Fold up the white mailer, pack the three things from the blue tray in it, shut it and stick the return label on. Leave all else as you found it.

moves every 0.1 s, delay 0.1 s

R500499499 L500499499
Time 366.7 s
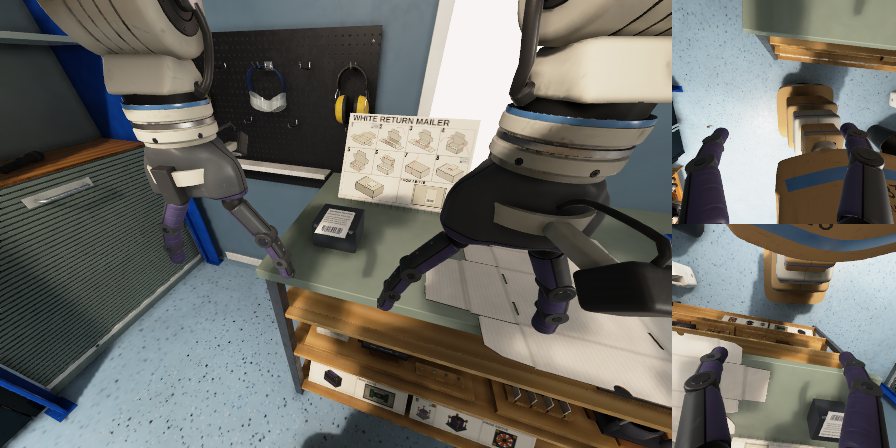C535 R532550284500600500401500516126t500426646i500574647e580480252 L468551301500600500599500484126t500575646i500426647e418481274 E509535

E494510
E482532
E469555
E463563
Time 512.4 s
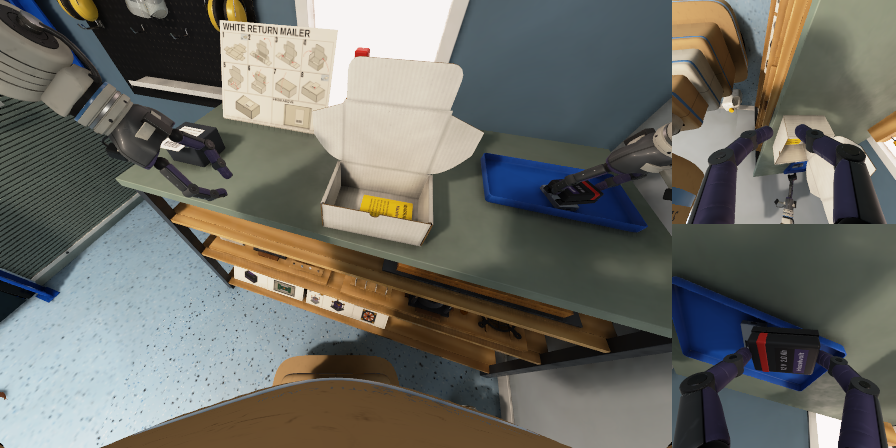C552 R629583339506593535401509492073t500454646i500543647e634519263 L450568328551585514499484599025t500521646i500480646e378508273 E500552

R450491490500482501500
R450491491499482501500
R450490491499481501500
R449491491499481501500
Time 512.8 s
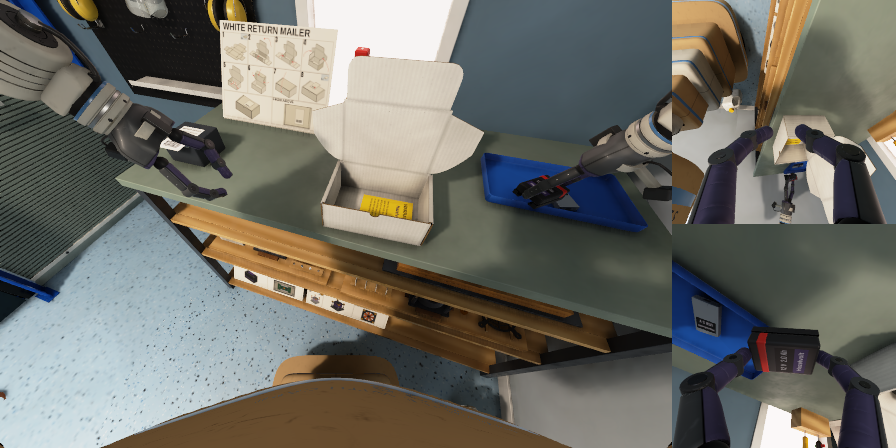C552 R607580336496593535407509466073t500454646i500543647e633515263 L450568328551585514498484599025t500521646i500480646e378508273 E500552

R449491491500481501500
R450491491500482501500e488488512
R450492492499482501500e485486515
R452493495499482501500e482488518
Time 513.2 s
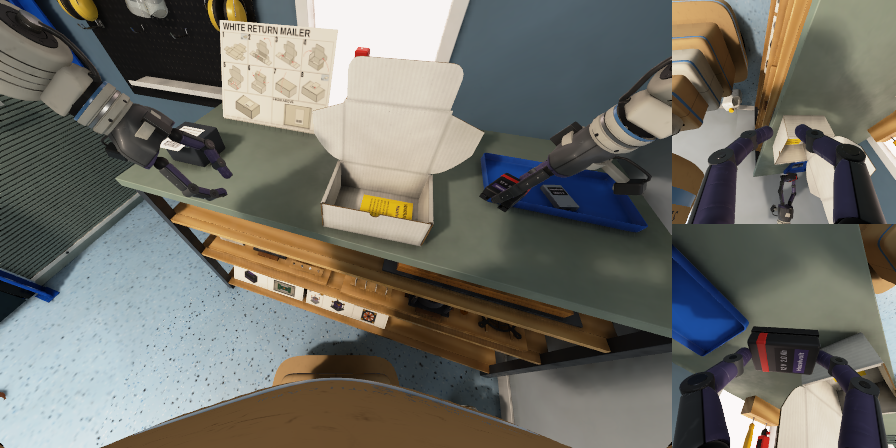C552 R586576332487594533419509442073t500454646i500543647e629511267 L450568328551585514498484599025t500521646i500480646e378508273 E500552

R453495501500481501500e480491520
R454496506500481501500e477492523
R455498509500481501500e474494525
R456499512500482501500
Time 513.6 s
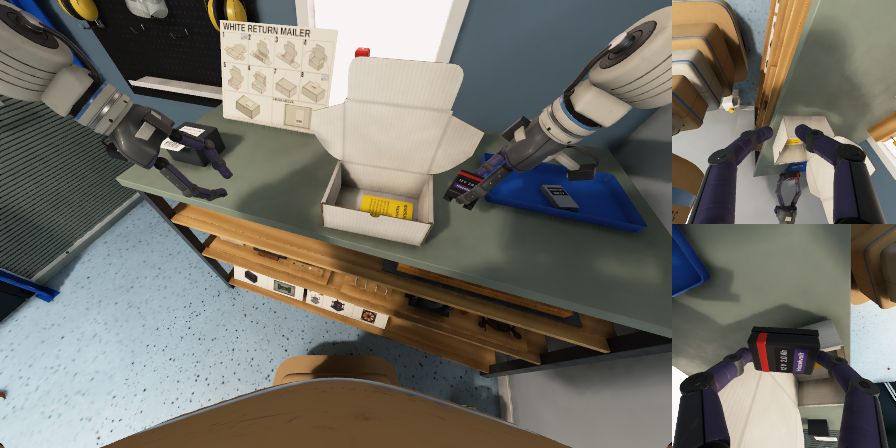C552 R565575334478594527439509421073t500454646i500543647e621507275 L450568328551585514498484599025t500521646i500480646e379508273 E500552

R457499513500482500500
R459499512501483500500
R462500511501484501500
R469499509501487501500
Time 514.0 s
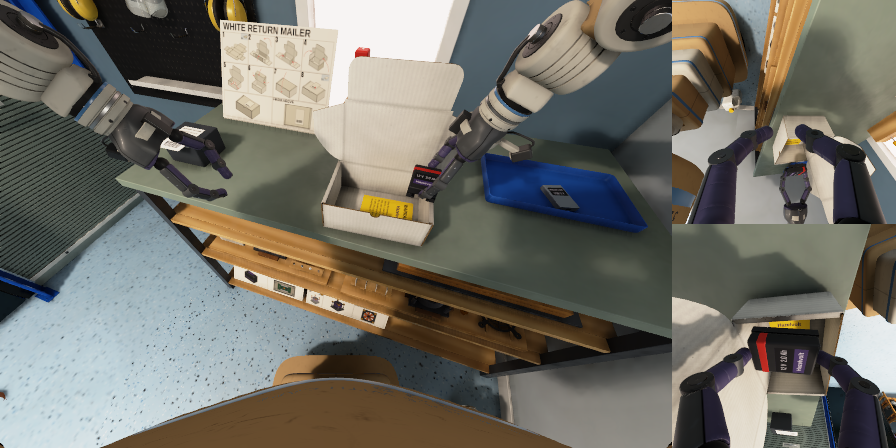C552 R547576339472594520462508408073t500454646i500543647e608505286 L450569328551585514498484599025t500521646i500480646e379508273 E500552

R482498505501492501500
R495498500
hold
hold
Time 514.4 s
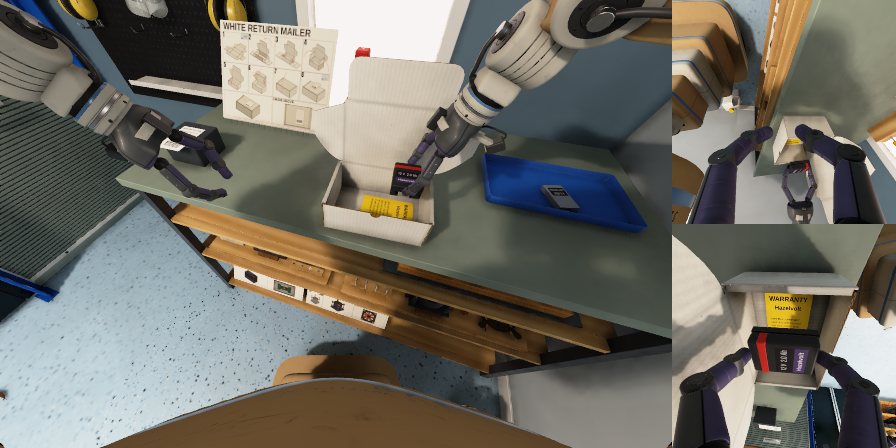C552 R540576341469594517471508405073t500454646i500543647e601505290 L450569328551585514498484599025t500521646i500480646e379508273 E500552

hold
hold
R502499499
R503499499
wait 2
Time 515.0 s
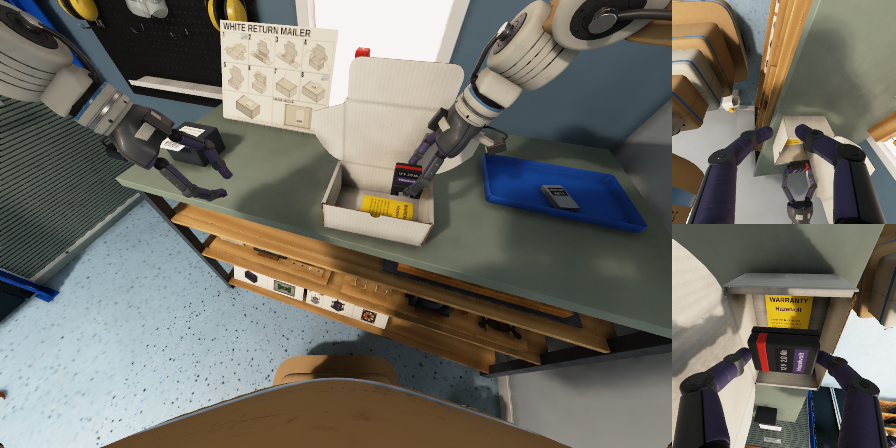C552 R540576341469593518471508405073t500454646i500543647e601505290 L450569328551585514498484599025t500521646i500480646e379508273 E500552

hold
R501510498
R501522498
R501531499
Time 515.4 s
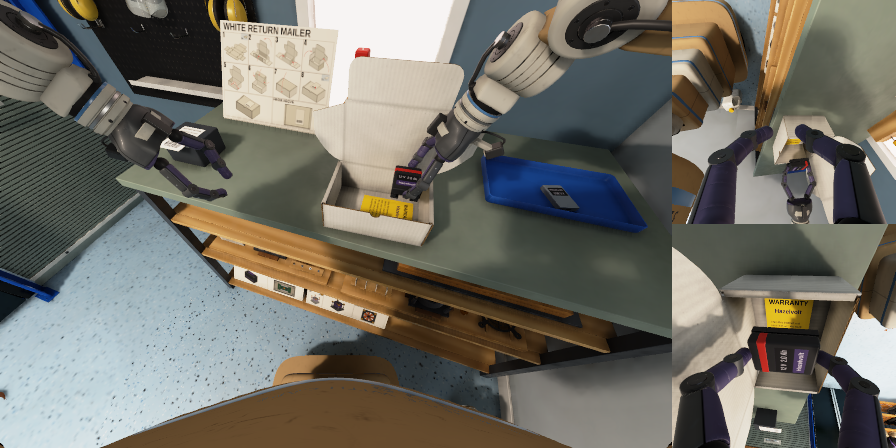C552 R540580341469594518471508405073t500454646i500543647e602506290 L450568328551585514498484599025t500521646i500480646e379508273 E500552

R501535499
R500534498
R500527498
R501520499
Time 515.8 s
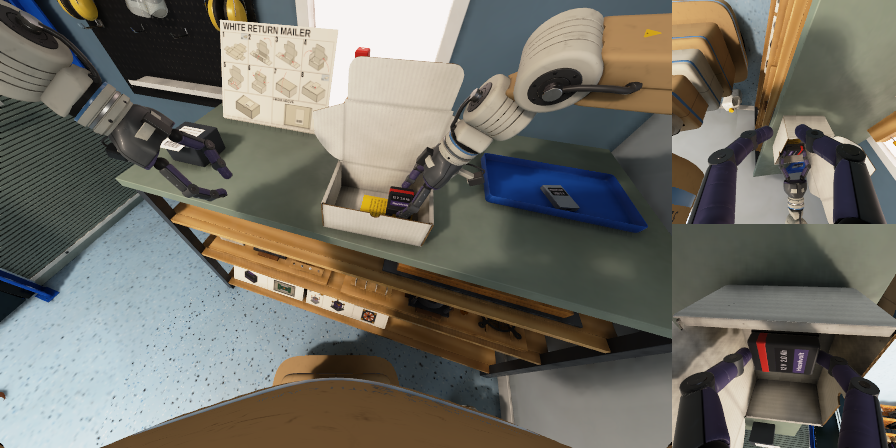C552 R540595341469594517471508405073t500454646i500543647e603515294 L450569328551585514498484599025t500521646i500480646e379508273 E500552

R501514499
R501506499
hold
hold
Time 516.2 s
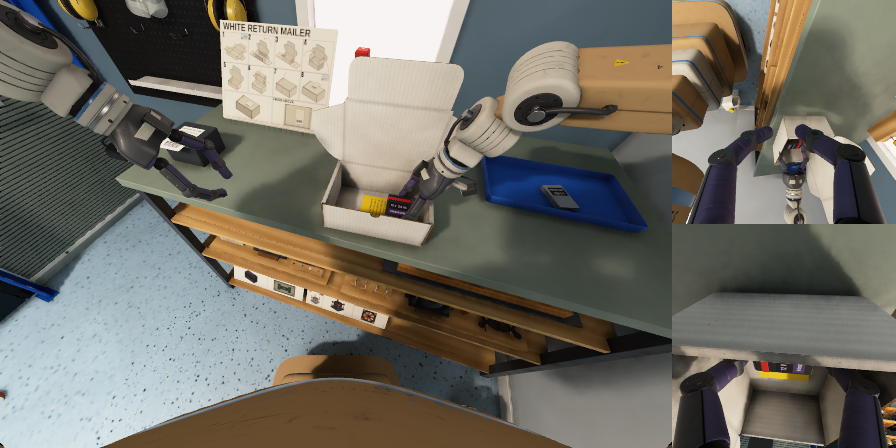C552 R540600341469593518471508405073t500454646i500543647e603519295 L450568328551585514498484599025t500521646i500480646e379508273 E500552

R500499498t500514499i500479497
Rt500505500i500493500
R500498499t500499500i500501500
Rt500497500i500503500
Rt500496500i500504500
hold
Rt500499500i500503500
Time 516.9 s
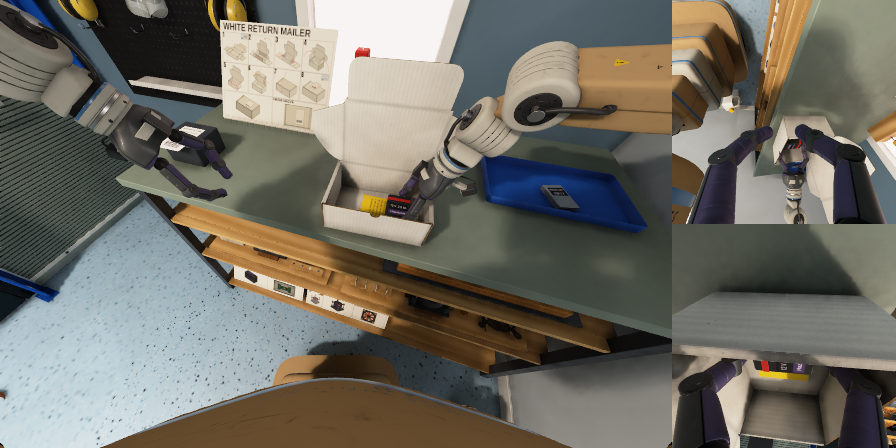C552 R540600341469593518471508405080t500450646i500547647e603519295 L450569328551585514498484599025t500521646i500480646e379508273 E500552

hold
Ri500501500
R501498499
R501496499
R501485499
R500472498
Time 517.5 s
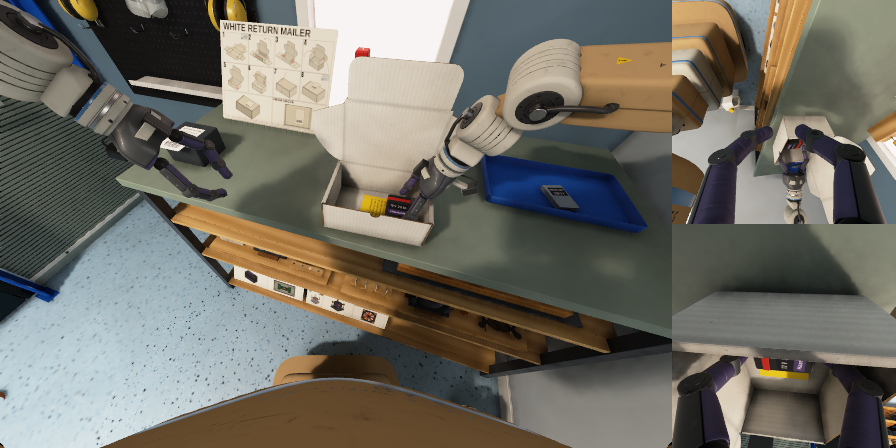C552 R540599341469593518471508405082t500450646i500549647e603519295 L450569328551585514498484599025t500521646i500480646e379508273 E500552

R500461498
R501458499
R500462499e493478493
R500470498
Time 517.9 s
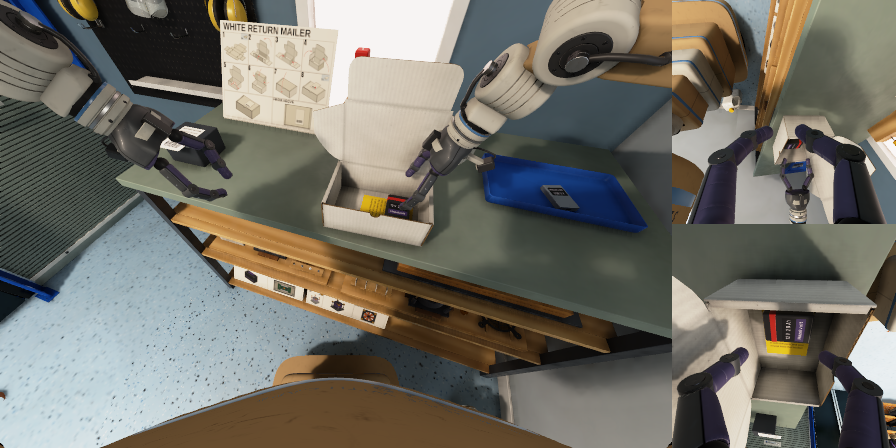C552 R540583341469593518471509405082t500450646i500549647e603511292 L450568328551585514498484599025t500521646i500480646e379508273 E500552

R500482499
hold
hold
hold
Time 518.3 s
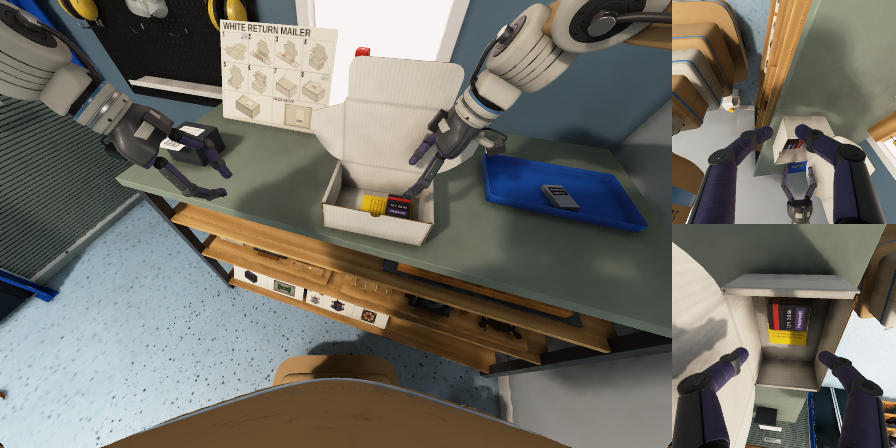C552 R540577341469593518471509405082t500450646i500549647e602506290 L450568328551585514498484599025t500521646i500480646e379508273 E500552

R516499493500506500500t500512500i500488500
R532498488499512500500
R542497485499516501500t500502500i500497500
R546498485499517501500t500511498i500483497
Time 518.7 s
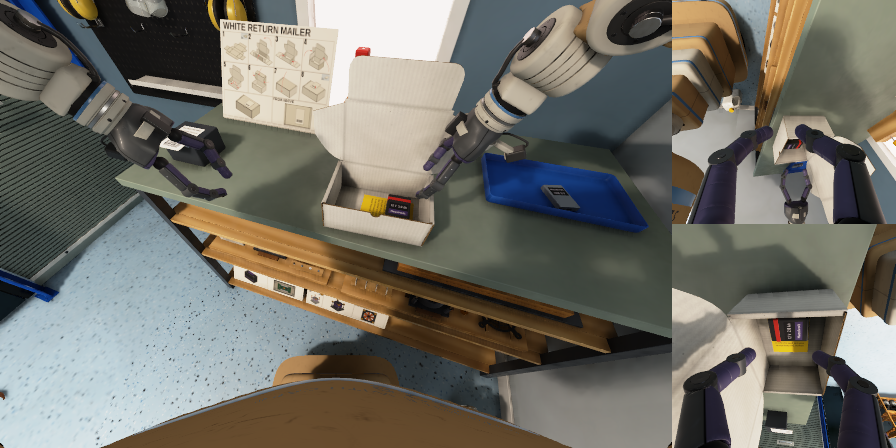C552 R549576338471593521460508409063t500460646i500540647e608506287 L450568328552585514498484599025t500521646i500480646e379508273 E500552

R546498485499518501500t500503499i500494499
R545498485499518501500t500515498i500479496
R546500489499518501500t500498501i500505501e525507476
R546503495499517500500e519506480
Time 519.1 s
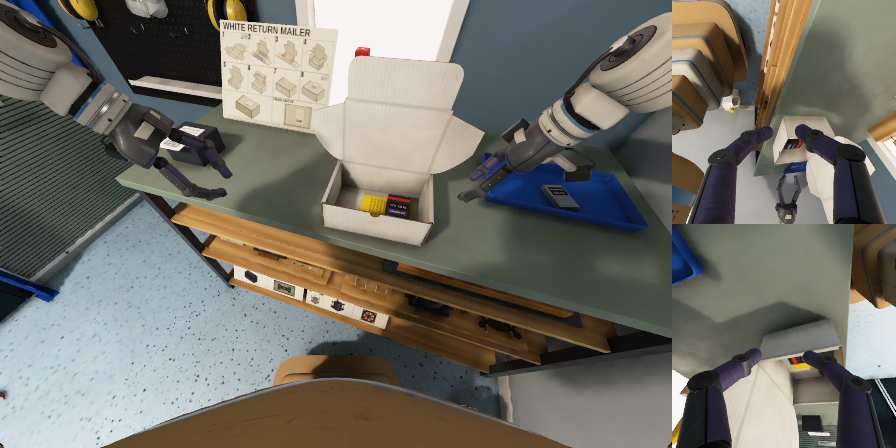C552 R569576333475593528436506423042t500469645i500527645e623510276 L450568328551585514498484599025t500521646i500480646e379508273 E500552

R544506503499515500500
R541508508499514500500
R540509511499514500500t500499500
R539509512499513500500
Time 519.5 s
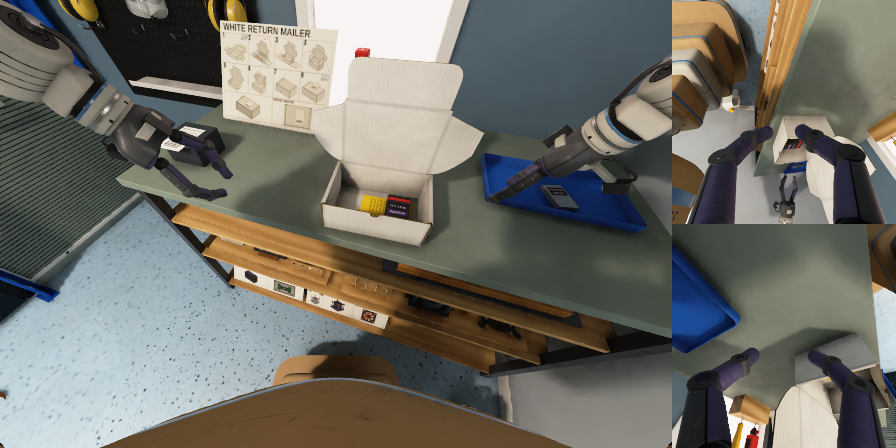C552 R589580335481593531420504440057t500463646i500536646e630514268 L450569328551585514498484599025t500521646i500480646e378508273 E500552

R540509512500514500500
R540510512500514500500
R539510512500513500500
R539509512500513500500e499502503
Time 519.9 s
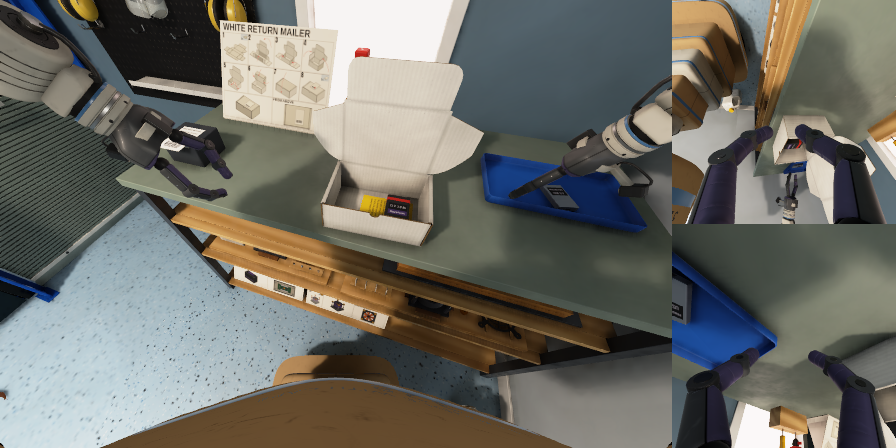C552 R606585341487593533410502457057t500463646i500536646e632518267 L450568328551585514498484599025t500521646i500480646e378508273 E500552

R540509512500514500500
R538508512500514500500
R539509512500514500500
R538509513500513500500
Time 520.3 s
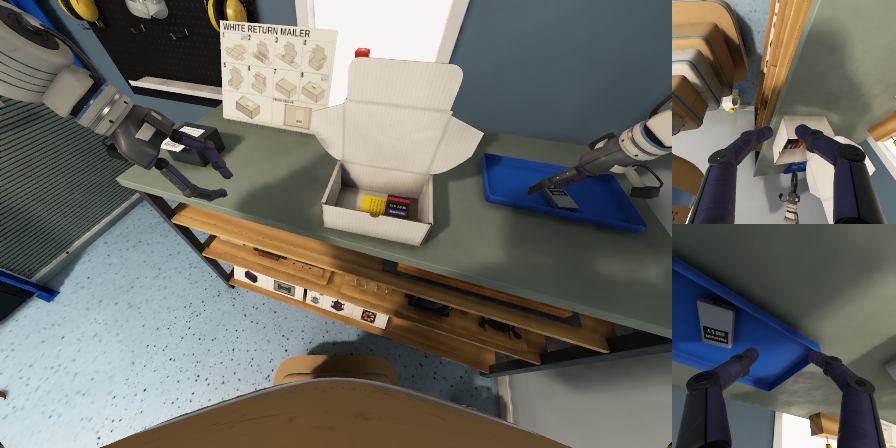C552 R624590347492594534403501476057t500463646i500536646e632520268 L450569328551585514498484599025t500521646i500480646e378508273 E500552

R539509513500514499500
R537508513501513499500
R535508512501512500500
R529506510500510500500
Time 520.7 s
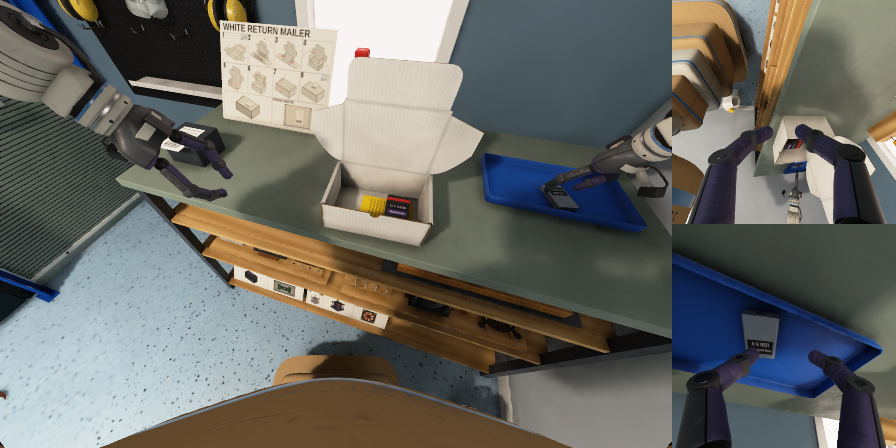C552 R642594352499594534400500496057t500463646i500536646e628522275 L450569328551585514498484599025t500521646i500480646e378508273 E500552

R516502505500507499500
R504499502
hold
hold
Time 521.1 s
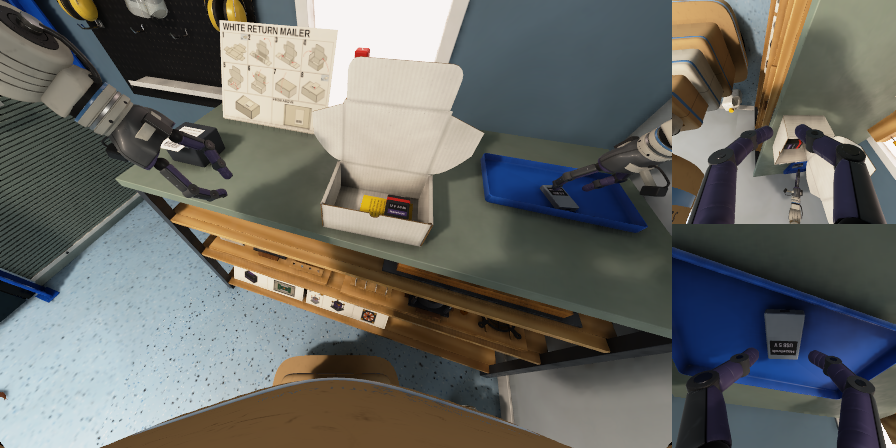C552 R648596355502594534400500504057t500463646i500536646e624525281 L450569328551585514498484599025t500521646i500480646e378508273 E500552

hold
hold
R498498498
R496497498
hold
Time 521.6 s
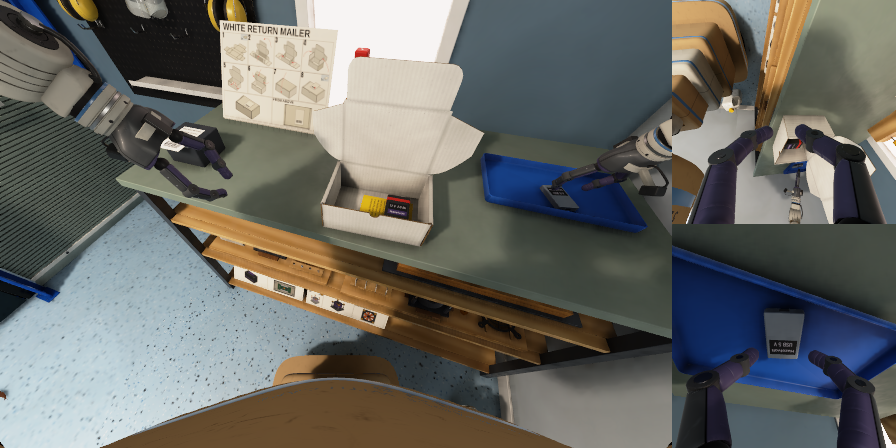C552 R648596355502594534400500504057t500463646i500536646e624524281 L450569328551585514498484599025t500521646i500480646e378508273 E500552

hold
R501510499
R503521499500499501500
R502520499
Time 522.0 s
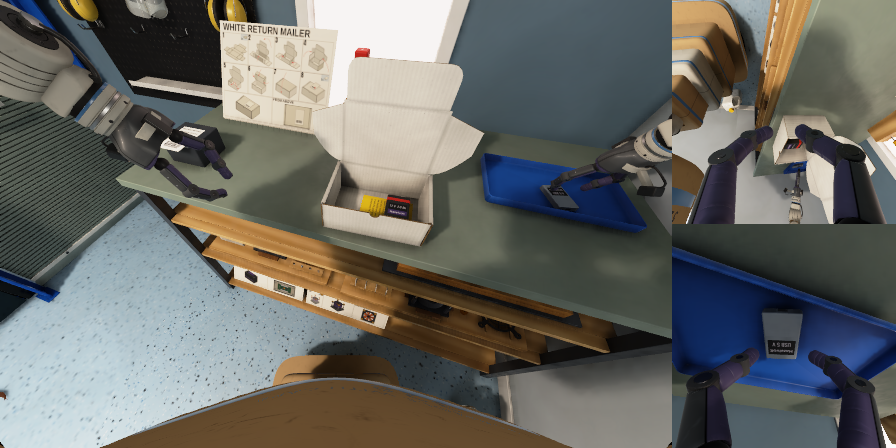C552 R648598355502594534400500504057t500463646i500536646e624525281 L450569328551585514498484599025t500521646i500480646e378508273 E500552

R500514499
R499507498
hold
hold
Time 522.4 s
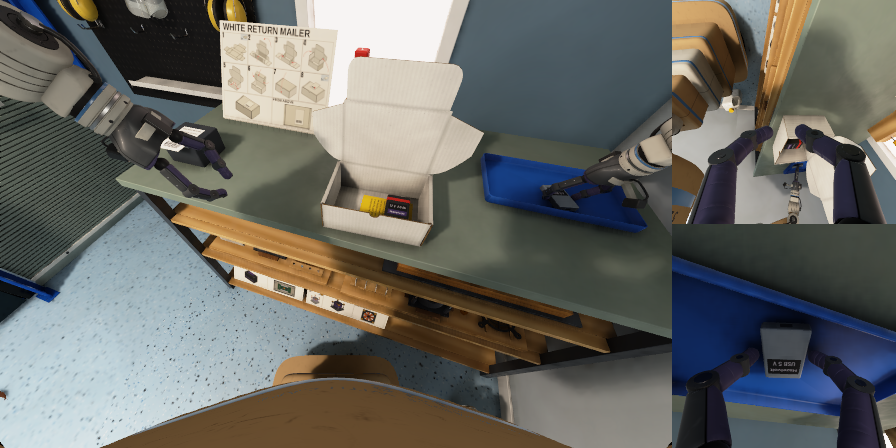C552 R649605355501594534400500503057t500463646i500536646e624530282 L450569328551585514498484599025t500521646i500480646e378508273 E500552

hold
Rt500505500i500495500
hold
Rt500505500i500495500
Rt500505500i500495500
